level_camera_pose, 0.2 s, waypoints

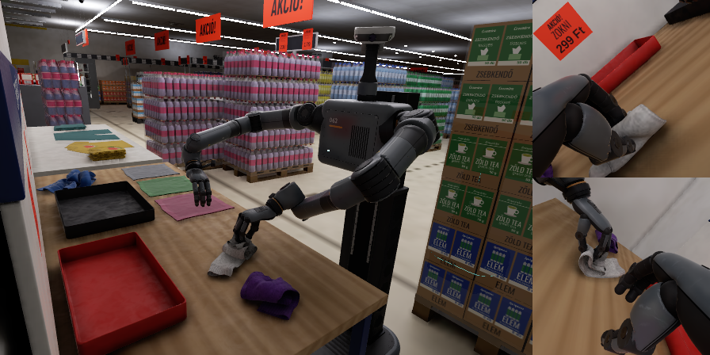R -215 435 1085, 13 94 -32, 36 -34 -87, 50, tips 17 13 123, 27 80 125, 6 80 125, -16 80 121. L -59 497 925, -33 93 -17, 82 37 43, 8, tips 17 -32 125, 24 -58 125, 6 -56 125, -13 -50 121. Base. Camera 537, 1 29 96, 100 -4 0
R446609521513594468536466413050t500500500i500500500m500500500r500500500 L485624481467593483582537543008t500500500i500500500m500500500r500500500 B500500500

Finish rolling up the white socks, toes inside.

R447609521513594468537466414050 L485624481467593483582537544017t500502499i501495499m500493499r499489499
